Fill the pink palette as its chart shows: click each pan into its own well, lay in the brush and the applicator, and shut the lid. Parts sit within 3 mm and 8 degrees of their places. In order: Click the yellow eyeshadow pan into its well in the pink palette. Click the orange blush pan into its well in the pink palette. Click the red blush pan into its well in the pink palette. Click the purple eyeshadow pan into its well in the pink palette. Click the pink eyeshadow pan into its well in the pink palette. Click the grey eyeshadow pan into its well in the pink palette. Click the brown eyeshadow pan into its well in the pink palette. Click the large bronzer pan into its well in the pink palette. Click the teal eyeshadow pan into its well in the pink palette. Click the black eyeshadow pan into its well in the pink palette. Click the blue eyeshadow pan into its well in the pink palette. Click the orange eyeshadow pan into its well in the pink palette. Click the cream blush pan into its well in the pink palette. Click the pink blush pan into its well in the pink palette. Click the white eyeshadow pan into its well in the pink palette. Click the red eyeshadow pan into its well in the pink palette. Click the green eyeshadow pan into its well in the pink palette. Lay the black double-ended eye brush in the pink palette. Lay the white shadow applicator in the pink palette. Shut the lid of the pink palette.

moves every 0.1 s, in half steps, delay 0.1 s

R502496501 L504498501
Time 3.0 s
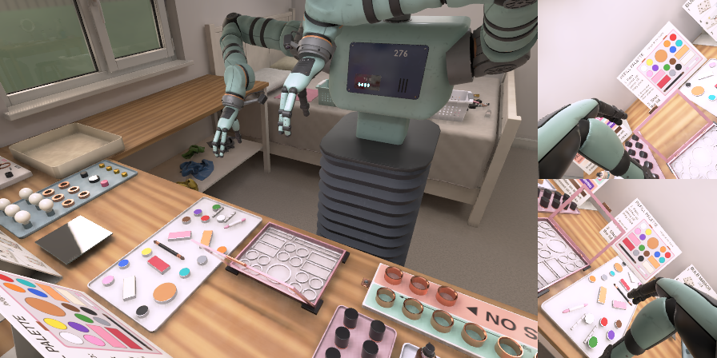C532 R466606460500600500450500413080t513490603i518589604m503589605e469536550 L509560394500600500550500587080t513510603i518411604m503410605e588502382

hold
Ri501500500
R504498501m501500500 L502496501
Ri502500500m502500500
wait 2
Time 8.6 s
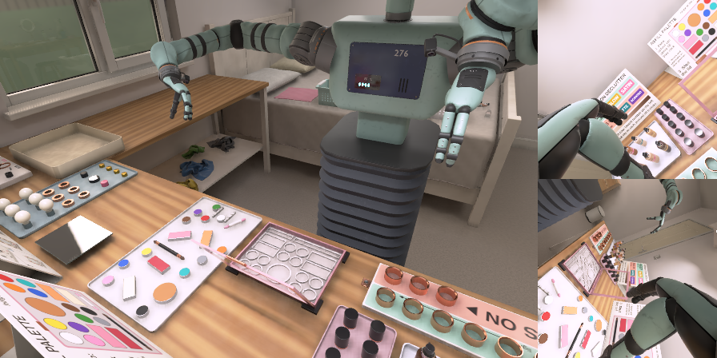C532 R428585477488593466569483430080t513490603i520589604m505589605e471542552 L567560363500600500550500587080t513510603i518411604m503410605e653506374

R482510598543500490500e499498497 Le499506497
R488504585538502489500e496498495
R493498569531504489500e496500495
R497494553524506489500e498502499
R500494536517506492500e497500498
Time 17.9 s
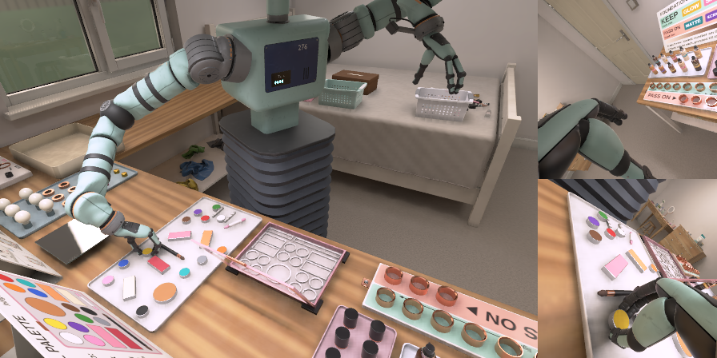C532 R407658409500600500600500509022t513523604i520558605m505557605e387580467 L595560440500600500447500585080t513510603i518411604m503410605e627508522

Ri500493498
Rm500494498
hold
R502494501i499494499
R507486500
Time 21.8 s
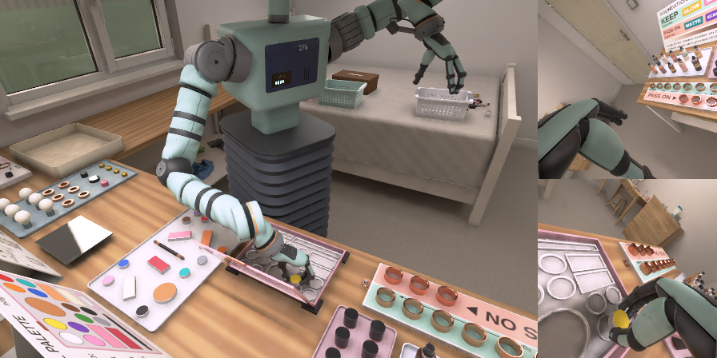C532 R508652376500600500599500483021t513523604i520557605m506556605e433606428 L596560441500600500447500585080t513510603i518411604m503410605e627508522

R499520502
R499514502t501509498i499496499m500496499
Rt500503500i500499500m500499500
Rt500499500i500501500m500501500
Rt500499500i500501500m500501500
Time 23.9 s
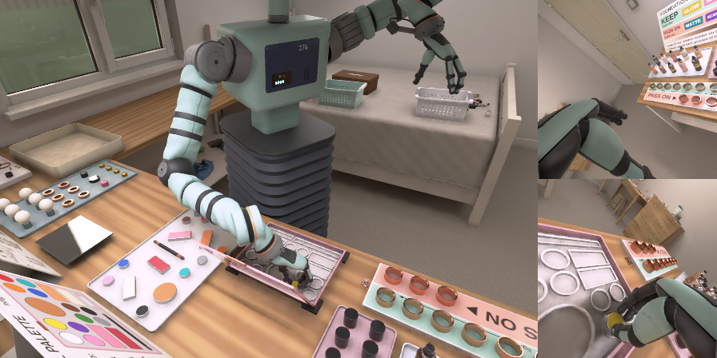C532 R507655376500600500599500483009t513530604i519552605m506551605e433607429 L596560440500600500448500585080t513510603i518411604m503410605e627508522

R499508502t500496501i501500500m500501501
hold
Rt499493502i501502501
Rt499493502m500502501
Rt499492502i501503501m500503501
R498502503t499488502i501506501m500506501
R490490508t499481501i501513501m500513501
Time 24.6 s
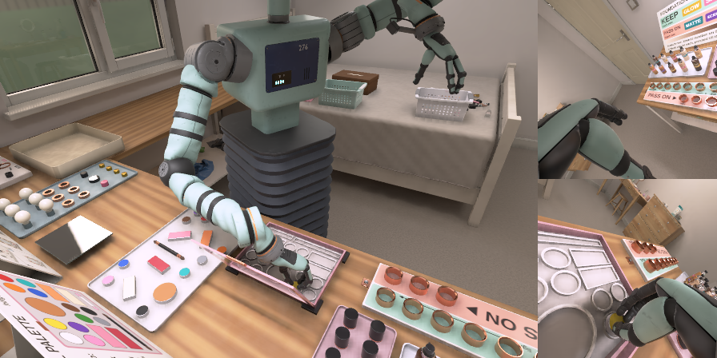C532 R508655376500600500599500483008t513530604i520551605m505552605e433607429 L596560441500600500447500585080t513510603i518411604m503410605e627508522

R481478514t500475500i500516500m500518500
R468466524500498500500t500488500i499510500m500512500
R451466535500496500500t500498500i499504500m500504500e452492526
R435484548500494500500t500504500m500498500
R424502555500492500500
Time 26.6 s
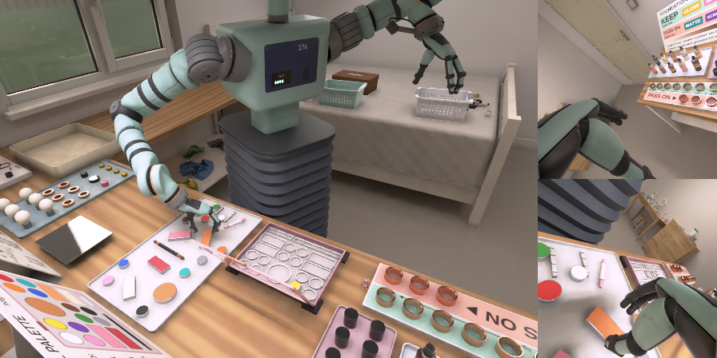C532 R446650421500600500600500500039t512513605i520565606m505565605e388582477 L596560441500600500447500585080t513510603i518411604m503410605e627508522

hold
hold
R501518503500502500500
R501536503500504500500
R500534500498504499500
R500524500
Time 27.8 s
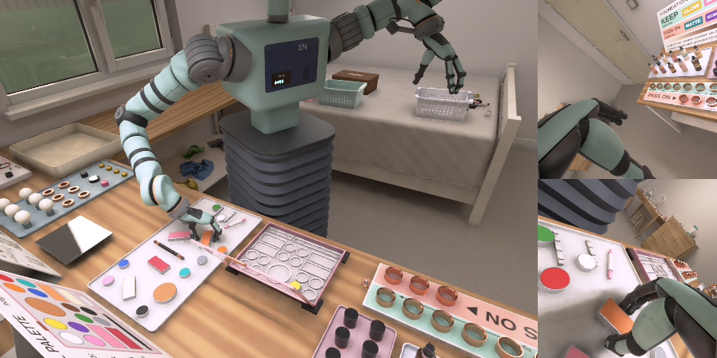C532 R446658421500600500600500497035t512515605i520562606m505562606e391587477 L596560441500600500447500585080t513510603i518411604m503410605e627508522

Rt500511500i500494500m500494500
Rt500501500i500494500m500494500
Rt501504499i500497499m500498499
Rt501509497i499494498m500495497
Rt502514496i499494498m500495497
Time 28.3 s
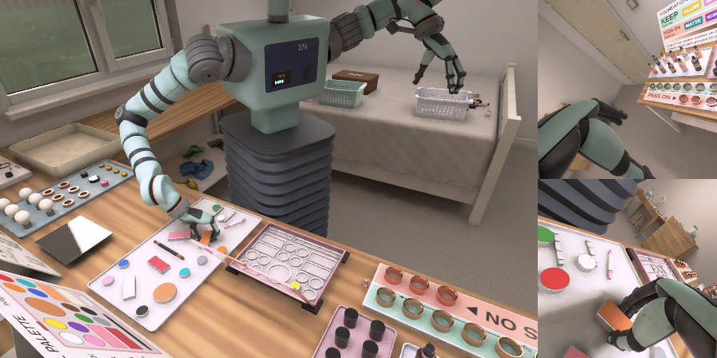C532 R447658421500600500600500498024t512519605i520556606m506556606e391587477 L596560441500600500447500585080t513510603i518411604m503410605e627508522

hold
Rt501514496i499493498m499494498
Rt501513497
hold
hold
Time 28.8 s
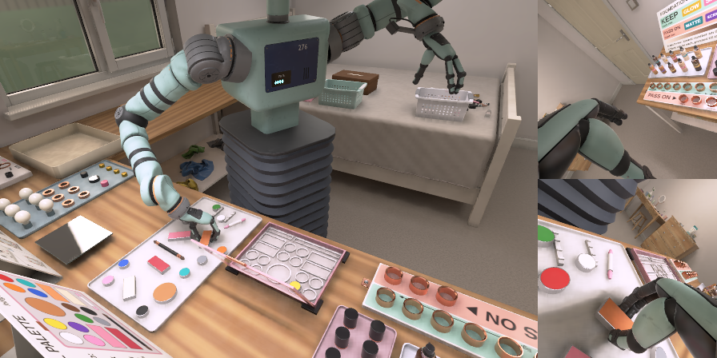C532 R446658421500600500600500498023t513520604i520556605m505556605e391587477 L596560441500600500448500585080t513510603i518411604m503410605e627508522

R503486502500496500500
R507476500500492500500
R512468496500486500500
R520462494500480500500
R533468493500474500500
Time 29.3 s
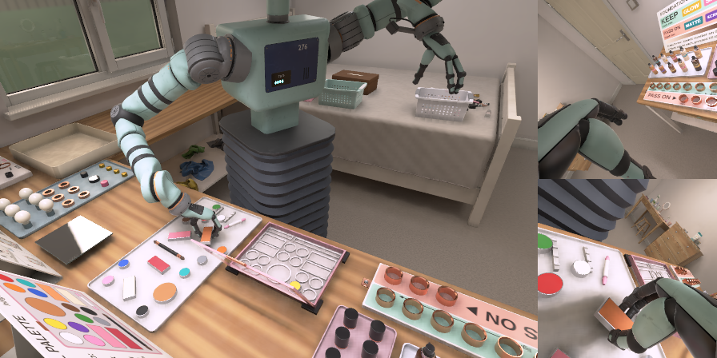C532 R449652420500600499600500508023t513520604i520556605m505556605e389584472 L596560441500600500447500585080t513510603i518411604m503410605e627508522

R543482492500468500500
R550494489500466500500
R551502488500466500500
R553504489500466500500
R553504489500464500500
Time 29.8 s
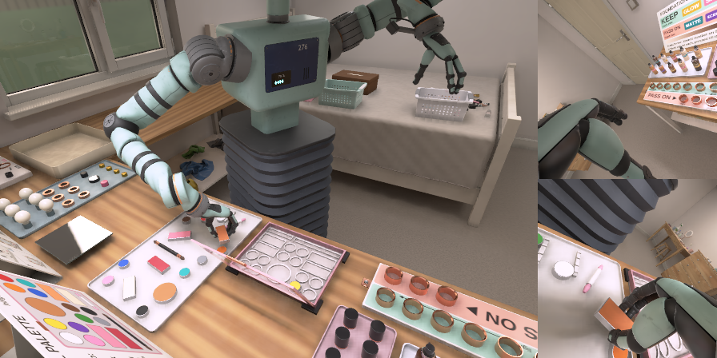C532 R463651417500600499592500539023t513520604i520556605m505556605e393586453 L596560440500600500447500585080t513510603i518411604m503410605e627508522

R553500489501464498500
R553496489501466498500
R551494491500466500500
R551494491500466500500
R553496489500466500500
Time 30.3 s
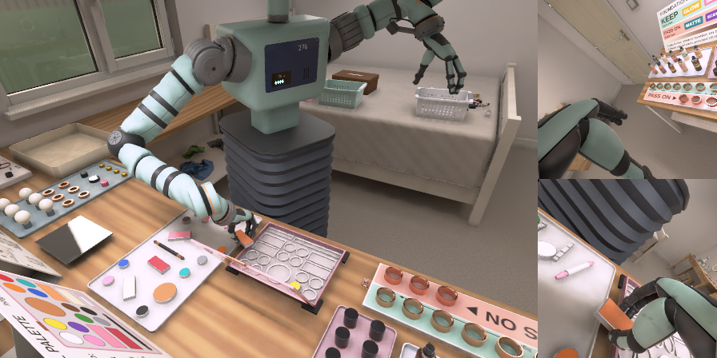C532 R477651413500600500574500567023t513520604i520556605m505556605e404590434 L596560440500600500447500585080t513510603i518411604m503410605e627508522

R551496491500466500500
R543496492500472500500
R535496494500478500500
R527498496498484499500
R517498496498488499500t500513497
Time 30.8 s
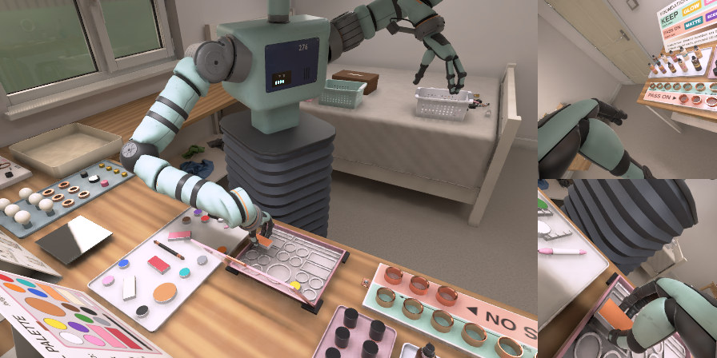C532 R488652410500600500555500583023t513520604i520556605m505556605e416591422 L596560440500600500447500585080t513510603i518411604m503410605e627508522

R507498500
hold
hold
R502510504500498500500
R504522505
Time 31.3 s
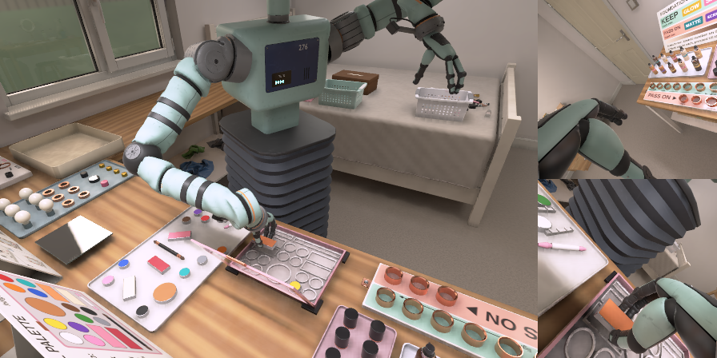C532 R490653410500600500552500585023t512520604i520556605m505556605e418592421 L596560441500600500447500585080t513510603i518411604m503410605e627508522

R502522504
R501514503t501510498i500495499m500496499
Rt500503500i500498500m500498500
Rt500499500i500501500m500501500
Rt500499500i500501500m500501500
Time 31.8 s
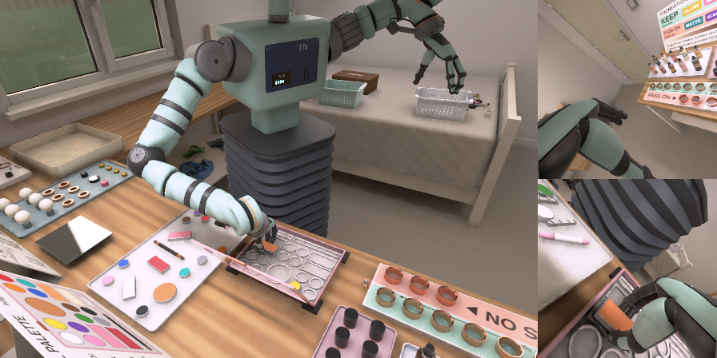C532 R490657411500600500552500585025t512519605i520556606m505557606e419593422 L596560440500600500447500585080t513510603i518411604m503410605e627508522

R499498502t500499500i500502500m500502500
Rt500498500i500503500m500503500
hold
hold
R499494502t501500500i500502500
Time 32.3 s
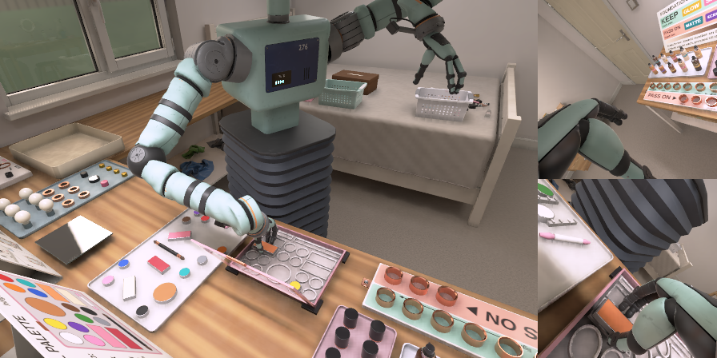C532 R490657411500600500552500585031t511517605i520560606m505560605e419593422 L596560440500600500447500585080t513510603i518411604m503410605e627508522

R499486502t501501500
R499480502m500501500
R499484502
hold
hold
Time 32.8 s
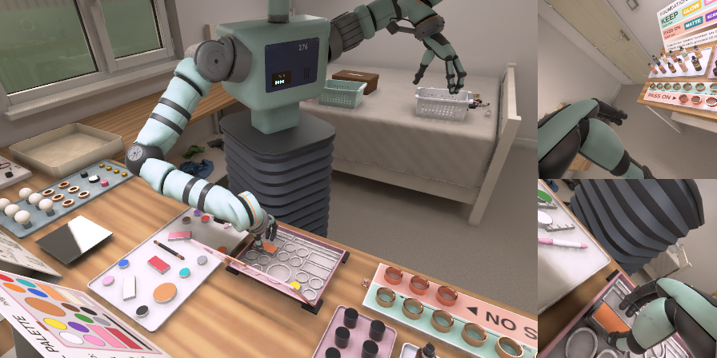C532 R490654411500600500552500585031t512517605i520561606m505561606e418592422 L596560440500600500447500585080t513510603i518411604m503410605e627508522

Rt500503500i500496500m500497500
Rt500506500i500494500m500495500
Ri500494500m500495500
Rt500505500i500494500m500494500
Rt500504500m500495500
Rt500502499i500497499m500498499
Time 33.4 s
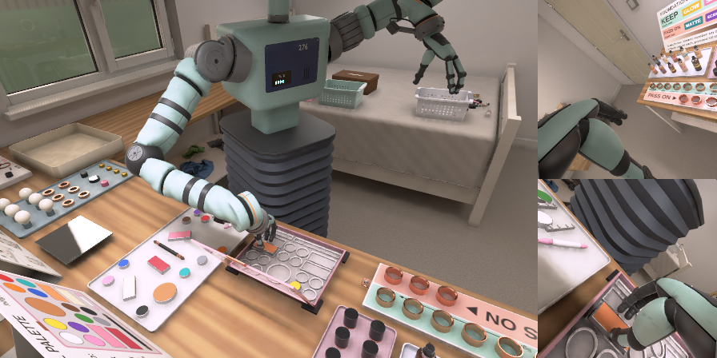C532 R490654411500600500552500585018t512523605i520554606m505555606e418592422 L596560440500600500447500585080t513510603i518411604m503410605e627508522

Rt501507498i499495498m500497498
Rt500501500i500499500m500499500
Rt500504500i500498500m500497500
R498502499t500507498i500497499m500496499
R497506498t500499500i500501500m500501500
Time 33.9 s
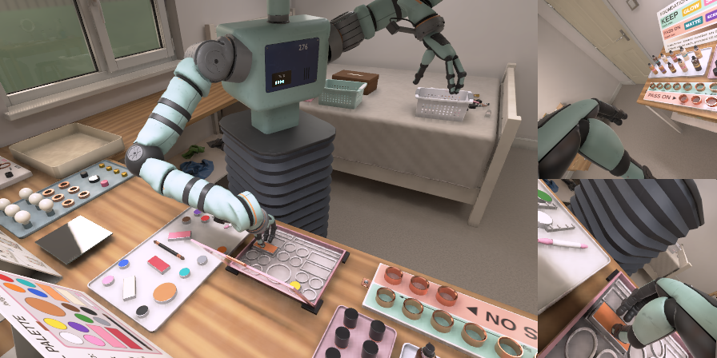C532 R490654411500600500552500585010t513528604i520550605m505551605e418592421 L596560440500600500447500585080t513510603i518411604m503410605e627508522

R498508499t500497501
R500508500e507510504
Ri500503501
R499504502t499496501
Rt499495501i501503501
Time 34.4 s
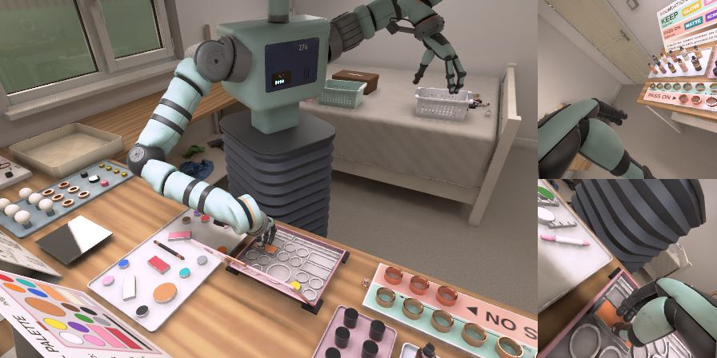C532 R490655410500600500552500585009t513530604i520550605m505552605e419593422 L596560441500600500448500585080t513510603i518411604m503410605e627508522

Ri501504501m501500501
R499502502t499491501i501507501m501504501
R492490502t499484501i501515501m501510501
R480476501t499479500i501520500m500517500
R467460500500502500500t500489500i500512500m500512500
R452452497t500496500i499503500m499505500
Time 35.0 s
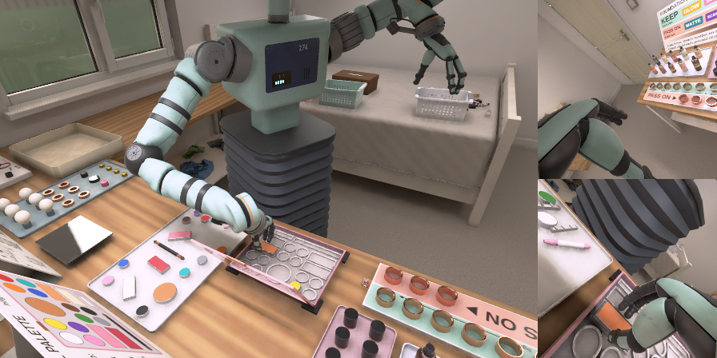C532 R487652410500600500552500585038t512514605i521566605m506563605e414590422 L596560440500600500448500585080t513510603i518411604m503410605e627508522

R429460495500504500500t501502500
R412472493502506501500
R403482492502504501500
R401492488500504500500i500499500
R403500484500504500500e459464530
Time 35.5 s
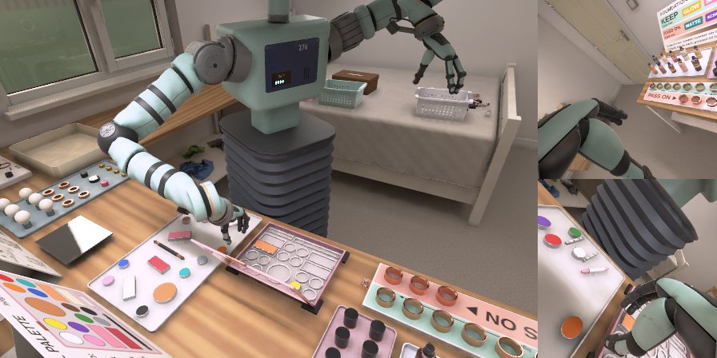C532 R465644408500600500556500583039t513513604i520566606m505566606e399576429 L596560441500600500448500585080t513510603i518411604m503410605e627508522

R404506483502504501500e468468524
R403510480e475468517
R405510477499502502500
R404510478499504502500
R406510479
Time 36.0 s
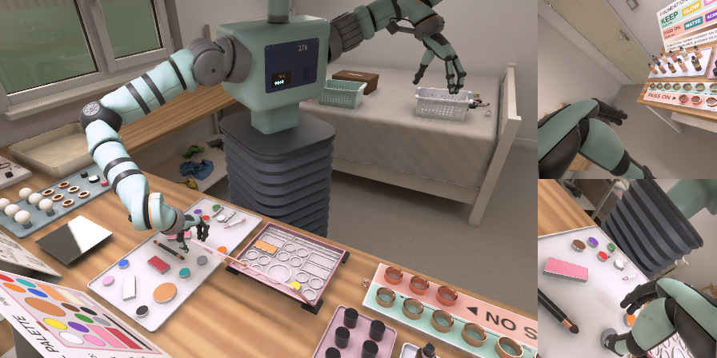C532 R438647402501600500559499581039t513513604i520565606m505566606e392568434 L596560440500600500448500585080t513510603i518411604m503410605e627508522

R421508482499502502500
R438506486
R454504489499502502500
R468502494
R484498499
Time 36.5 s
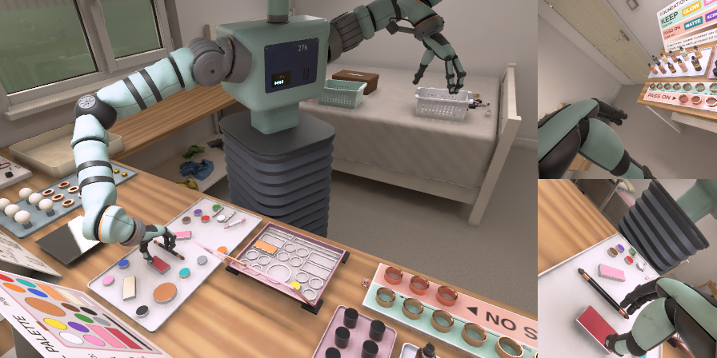C532 R420650398501600500561500580039t513513604i520565606m505566606e391566434 L595560440500600500448500585080t513510603i518411604m503410605e627508522

hold
hold
hold
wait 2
R503498502
hold
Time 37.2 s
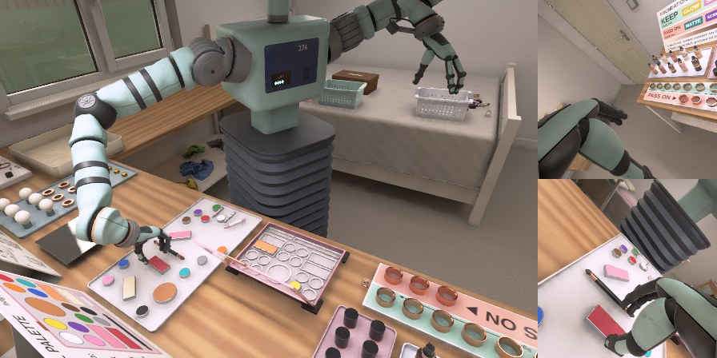C532 R418650397500600500560500580039t513513604i520565606m505566606e391566434 L595560440500600500447500585080t513510603i518411604m503410605e627508522

R502496504
hold
hold
R501518503
R499536504500502500500
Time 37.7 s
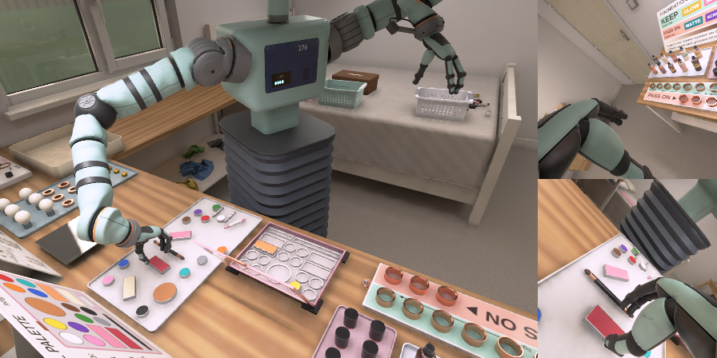C532 R419650397500600500560500580039t513513604i520565606m505566606e392567434 L595560440500600500448500585080t513510603i518411604m503410605e627508522

R499534502
R501524503
R501510503
hold
hold
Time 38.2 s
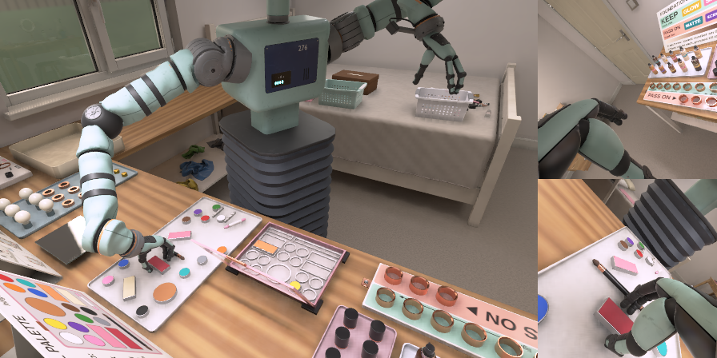C532 R419658398500600500561500579039t513513604i520565606m505566606e393572434 L595560440500600500447500585080t513510603i518411604m503410605e627508522

Rt500502500i500497500m500497500
Rt500508500i500491500m500491500
Rt500512500i500488500m500488500
Ri500494500m500494500
Rt500501500i500497499m500497499
Rt500503499i500497499
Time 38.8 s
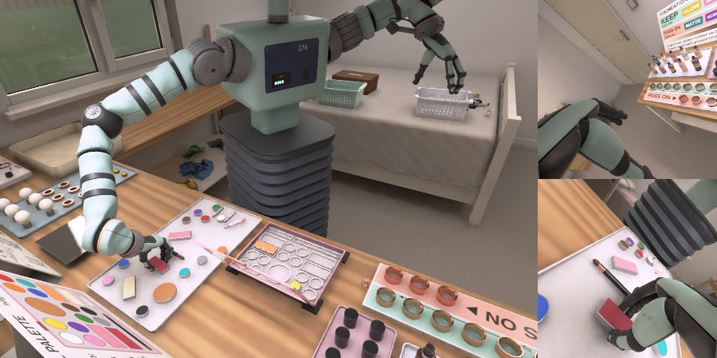C532 R419658398500600500561500579025t513520605i520557606m505558606e393571434 L595560440500600500447500585080t513510603i518411604m503410605e627508522

Rt500508498i499494499m500495498
Rt501513497i499493499m500494498
Ri499494498
Rt501514497i499492498m500493498
hold
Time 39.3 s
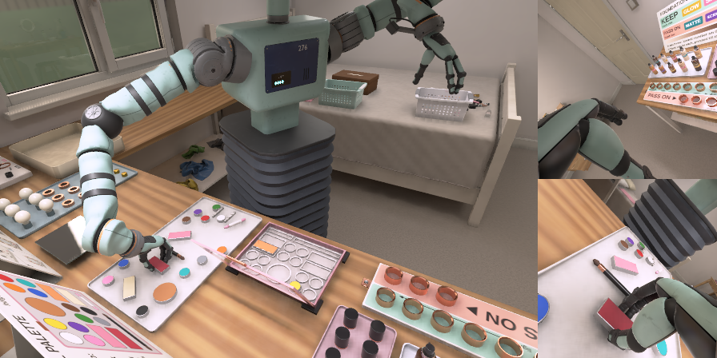C532 R419658398500600500561500579023t513520605i520556606m505556605e393571434 L595560440500600500448500585080t513510603i518411604m503410605e627508522

hold
R507488504t501513497
R514476504
R526462507
R541450510
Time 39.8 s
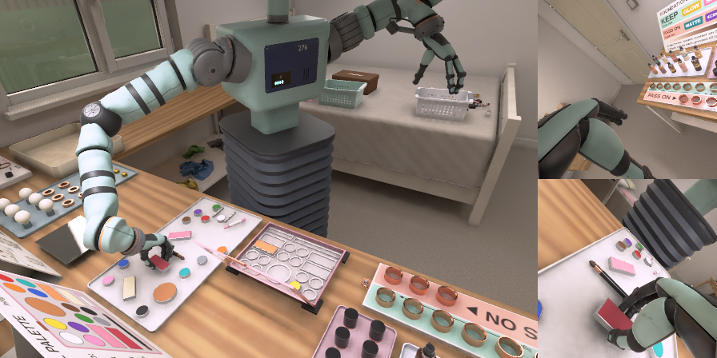C532 R422653398500600500561500579023t513520605i520556606m505556605e392568434 L595560440500600500447500585080t513510603i518411604m503410605e627508522

R562444512e493482503
R581446515501498498500e499492497
R596460517e509508489
R604476515501498498500e519526481
R606486517e527536477
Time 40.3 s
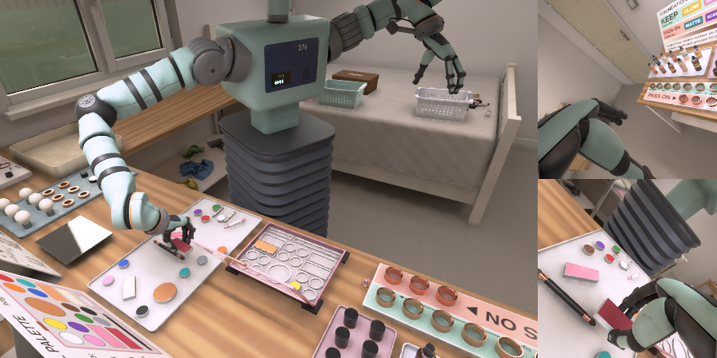C532 R444642401500600500560500580023t513520605i520556606m505556605e393568432 L596560440500600500447500585080t513510603i518411604m503410605e627508522

R606494517500498500500e535546475
R607498515
R608500513501498498500
R606502509499496497500
R606504502499496497500
